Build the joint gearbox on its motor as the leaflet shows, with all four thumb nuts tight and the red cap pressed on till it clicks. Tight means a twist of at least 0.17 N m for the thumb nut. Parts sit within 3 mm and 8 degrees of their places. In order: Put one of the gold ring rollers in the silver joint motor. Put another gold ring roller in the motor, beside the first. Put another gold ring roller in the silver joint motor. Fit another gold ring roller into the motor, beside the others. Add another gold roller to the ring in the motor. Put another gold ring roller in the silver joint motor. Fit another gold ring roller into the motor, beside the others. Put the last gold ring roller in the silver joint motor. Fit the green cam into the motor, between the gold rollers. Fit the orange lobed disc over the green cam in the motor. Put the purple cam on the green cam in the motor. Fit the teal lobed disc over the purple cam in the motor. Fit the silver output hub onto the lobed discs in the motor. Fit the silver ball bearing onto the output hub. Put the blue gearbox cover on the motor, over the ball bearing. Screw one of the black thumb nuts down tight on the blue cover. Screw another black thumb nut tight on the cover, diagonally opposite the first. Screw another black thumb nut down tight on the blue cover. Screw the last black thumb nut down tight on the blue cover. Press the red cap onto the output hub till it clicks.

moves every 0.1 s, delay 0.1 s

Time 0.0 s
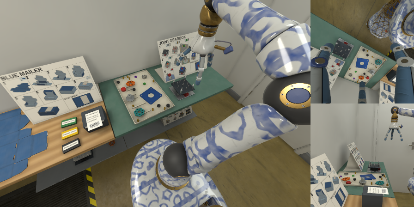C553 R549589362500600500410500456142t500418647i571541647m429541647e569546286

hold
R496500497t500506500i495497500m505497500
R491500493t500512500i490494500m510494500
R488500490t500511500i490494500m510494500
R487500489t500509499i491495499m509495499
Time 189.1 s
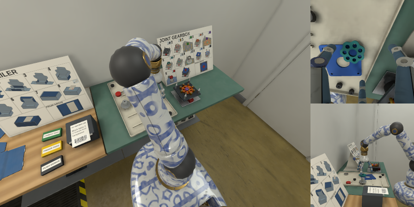C553 R504644384500600500597500525142t500420647i569540647m431540647e490549311

hold
Rt500505501i498498500m503499500
R499500500500503500500t500514500i493495500m508496500
R497500501500508500500i490494500m511494500
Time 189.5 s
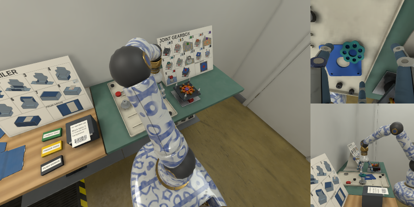C553 R504644384500600500597500525142t500421647i569540647m431540647e490549311

R495500502500513500500t500509500i491495500m510494500
R494501502500516500500t500505500i491495500m510494500
R495501501500518500500t500504500i491495500m510494500
R496501501500519500500t500505500i491495500m510494500
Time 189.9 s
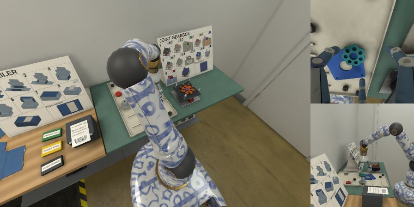C553 R502644385500600500600500504114t500434647i557533647m444532647e487550311

R496501501500518500500t500506500i491495500m510494500
R496501501500518500500t500507500i490495500m510494500
R495501501500518500500t500508500i490495500m504498500
R496501501500518500500t500508500i496498500m504498500e489507500
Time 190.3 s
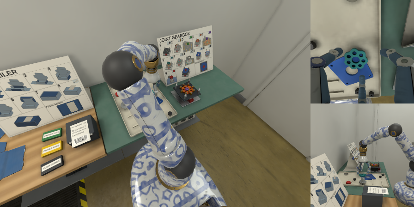C553 R500645385500600500597500476091t500442647i545526647m456525647e484553311

R495501502500518500500t500508500i496497500m503498500
R496501502500517500500t500503500i500499500m501500500
R496502501500514500500t500505499i488493498m512493498
R497502500500510500500t500502500i499499500m501499500
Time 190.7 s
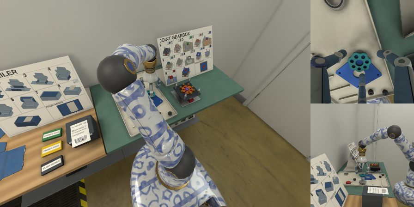C553 R498645386500600500589500454081t500450647i542524647m459524647e481555312

R498501500500505500500t500505499i495497499m505497499
Rt500502500i504503500m496503500
Ri503502500
hold
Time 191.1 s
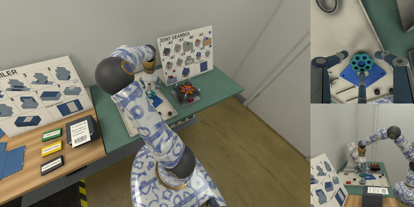C553 R497646386500600500584500446071t500454646i537521646m464521646e479556312

hold
hold
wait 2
Rt500510500i490494500m487507500
hold
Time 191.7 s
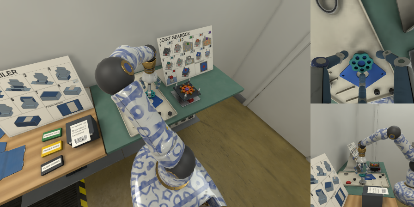C553 R497646386500600500584500446076t500454646i540523646m460523646e479556312

Rt500508500m489506500
Rm495503500
hold
hold
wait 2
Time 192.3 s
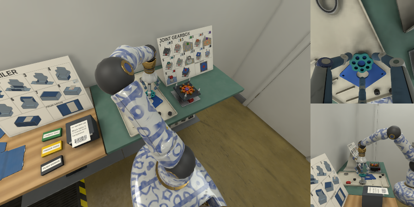C553 R497646386500600500584500446072t500464646i530517647m447531647e479556312

hold
R500502500
R499504499
R499506499
R500508500
R501507500
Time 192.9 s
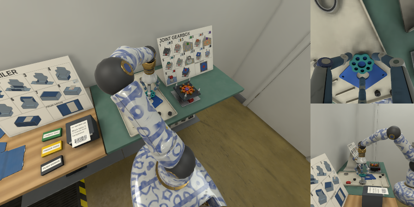C553 R497647386500600500584500446072t500464646i530517647m447531646e479556312

R500505500
R500502500501501500500
hold
R500499500500500500500
